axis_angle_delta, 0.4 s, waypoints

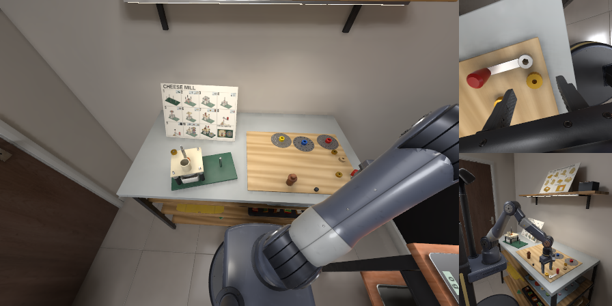R 340 -406 60, 1 0 -100, -100 2 -1, 63. Base. Camera 16 154 680, 62 2 -78, 3 -100 0

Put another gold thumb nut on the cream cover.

position: 0.2 0.1 -3.7; rotation: -0.70 0.72 0.00 0.7; gripper: 4.4
base: 0.0 0.0 0.0
